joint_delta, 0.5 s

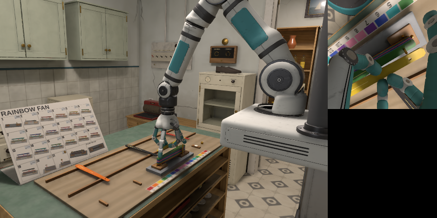R joints -3 32 124 0 25 2, 476 23 102, -1 0 -100, 100 2 -1, 15, tips 0 -16 132, 93 -30 143, 9 12 132, -9 13 132, -97 -32 142. Torso joints 820. Base. Camera -70 803 480, 58 -79 -21, -81 -59 2

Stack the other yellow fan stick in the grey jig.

R502534489507482488496t500502499i500500500m499498499r501498499l496499497 B500500500
